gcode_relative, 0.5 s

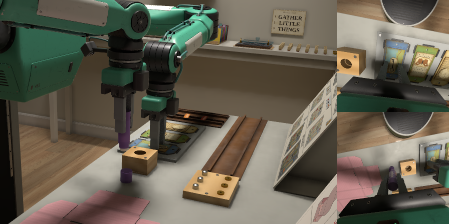R 469 -257 116, -1 0 -100, 1 100 0, 23. L 479 -82 21, 0 0 -100, 1 100 0, 28. Base. Camera 814 -1004 393, -31 91 -29, 94 33 5

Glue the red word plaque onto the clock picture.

T1 G91 G1 X0.0 Y0.0 Z0.0 A0.0 B0.0 C0.0 S11.9
T2 G91 G1 X0.8 Y0.1 Z4.1
